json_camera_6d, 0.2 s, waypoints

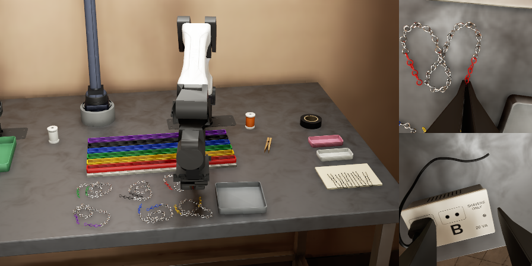R -540 61 1356, 6 85 53, 99 -9 5, 75. L -16 124 1457, 0 84 54, 100 0 1, 4. Camera 1650, 0 -89 -47
{"right": {"position": [-0.540, 0.061, 1.356], "rotation": [-0.088, -0.520, 0.850, 0.995, -0.093, 0.046], "gripper": 0.075}, "left": {"position": [-0.016, 0.124, 1.457], "rotation": [-0.007, -0.535, 0.845, 1.000, -0.004, 0.007], "gripper": 0.004}}

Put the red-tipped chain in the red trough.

{"right": {"position": [-0.540, 0.061, 1.356], "rotation": [-0.088, -0.520, 0.850, 0.995, -0.093, 0.046], "gripper": 0.075}, "left": {"position": [-0.016, 0.124, 1.456], "rotation": [-0.011, -0.534, 0.846, 1.000, -0.005, 0.010], "gripper": 0.000}}
